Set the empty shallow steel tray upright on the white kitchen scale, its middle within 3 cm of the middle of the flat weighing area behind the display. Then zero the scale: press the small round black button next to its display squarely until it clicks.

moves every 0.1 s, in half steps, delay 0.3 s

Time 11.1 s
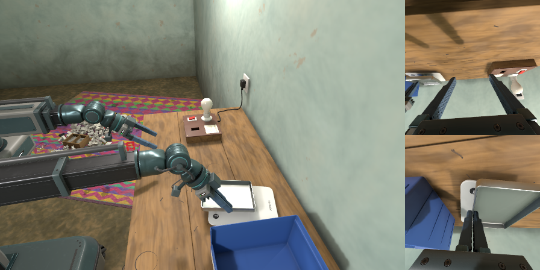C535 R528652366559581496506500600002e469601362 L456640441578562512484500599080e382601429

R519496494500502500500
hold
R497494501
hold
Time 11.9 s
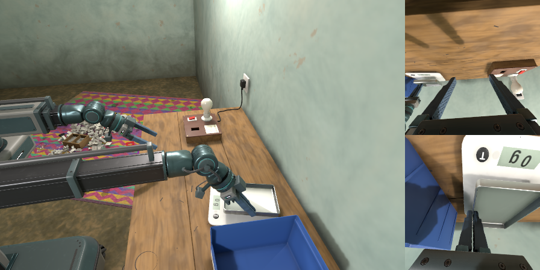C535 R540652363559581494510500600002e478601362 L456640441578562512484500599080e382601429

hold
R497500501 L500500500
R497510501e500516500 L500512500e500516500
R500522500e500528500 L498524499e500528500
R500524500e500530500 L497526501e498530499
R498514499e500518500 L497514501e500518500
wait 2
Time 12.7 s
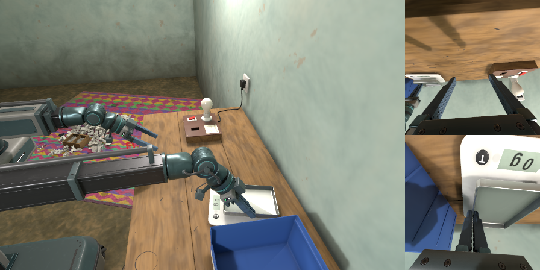C535 R540655363559581494510500600002e478604362 L456643441578562512484500599080e382604429

R498496499
hold
R498496499500500500522
hold
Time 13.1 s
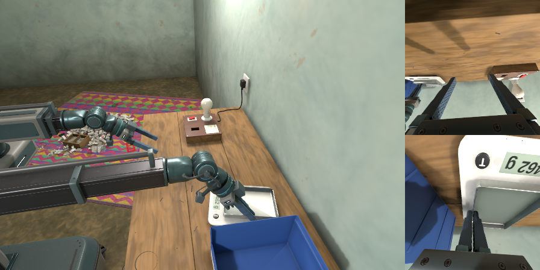C535 R540657363559580494510500600002e478606362 L456645441578562512484500599080e382606429

hold
hold
hold
hold
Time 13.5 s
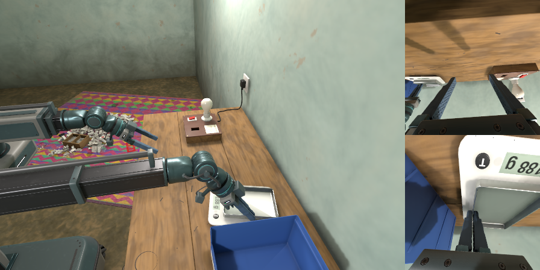C535 R539657363559580494510500600009e478606362 L456645441578562512484500599080e382606429

hold
hold
L498494499
R500484500e502488501 L498484499e501488498
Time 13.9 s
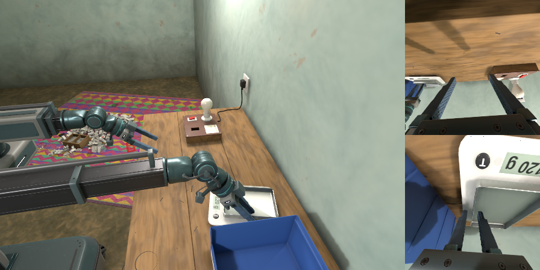C535 R540657363559580494510500600024e478606362 L456645441578562512484500599080e382606429

R500470500e502472501 L498470499e503472499
R498462499e500466500 L498462499e503466499
R497468501e500472500 L498470499e503472499
L500484500
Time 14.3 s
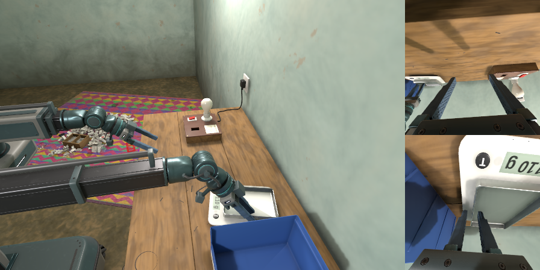C535 R540656363559580494510500600024e478606362 L456644441578561512484500599080e382606429

hold
hold
R498496499
hold
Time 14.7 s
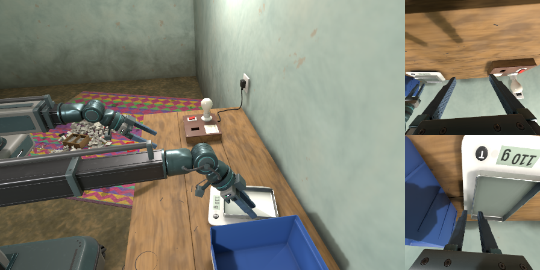C535 R540651363559580494510500600024e478600362 L456639441578562512484500599080e382600429

R494496499500500500476
R474496503500498500500
R450496507500494500500
R431496509500492500500
R422496509500492500500
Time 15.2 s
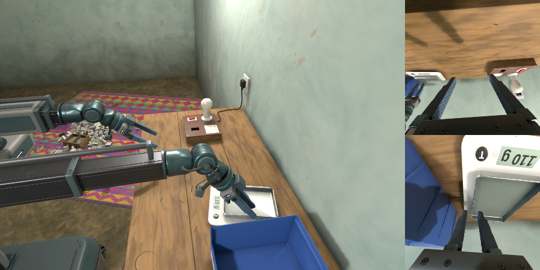C535 R539651363559580495510500600024e476600362 L456639441578561512484500599080e382600429

R420496510500492500500
R426496511500492500500
R445498509500494500500
R462498504
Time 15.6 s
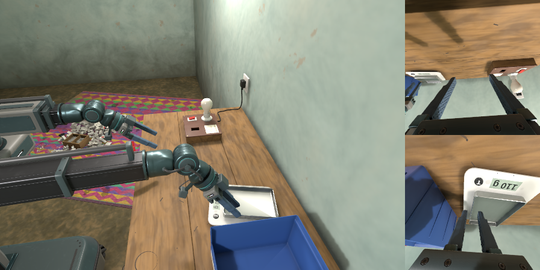C535 R526651365559580497505500600022e464600361 L456639441578561512484500599080e382600429

R479498501500498500500
R491498500
R496498500
hold
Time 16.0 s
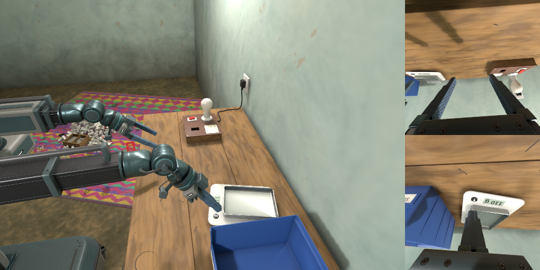C535 R512651366560580500500500600000e451600361 L456639441578561512484500599080e382600429

hold
R500498500499500502500
R500508500500500509500
R500516500501500516500
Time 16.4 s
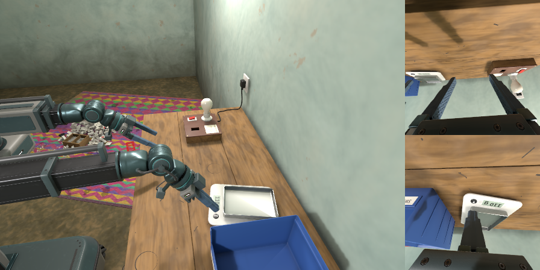C535 R512651367559580500500500600000e450600361 L456639441578561512484500599080e382600429

R503524499500500522500
R502526501500500527500
R502524501500500527500
R500518500499500524500
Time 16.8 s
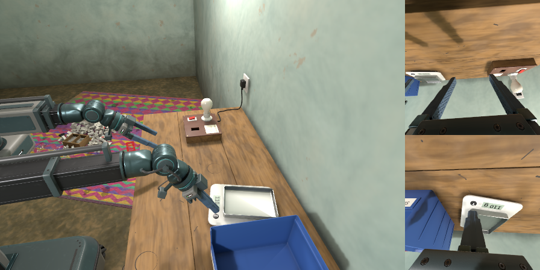C535 R512654367552585500500500600000e457600361 L456639441578561512484500599080e382600429

R500512500500500518500
R500506500501500512500
hold
R498500499499500502500
